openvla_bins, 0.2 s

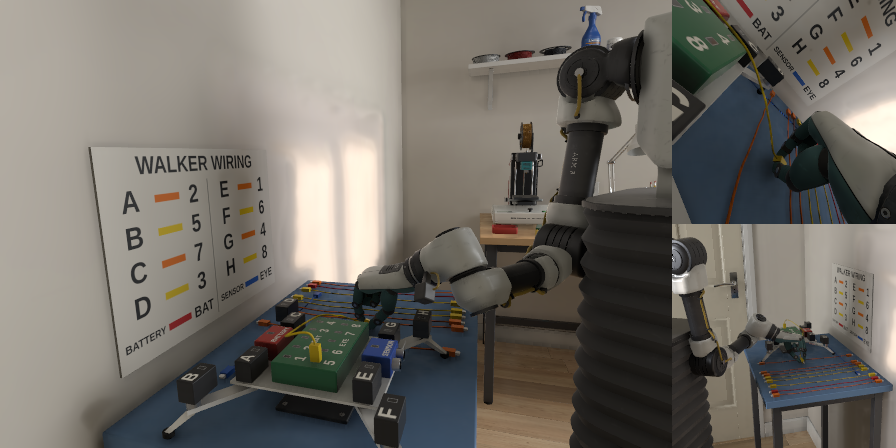R 58 180 742, -18 85 49, -88 -36 31, 0, tips 15 36 124, 16 55 125, 7 45 62, -10 42 56, -22 42 51. Base. Camera 324, -4 -99 -16

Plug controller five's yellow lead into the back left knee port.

128 128 128 128 128 128 0 128 125 129 128 131 130 128 128 128 128 128 128 128 128 128 128 128 128
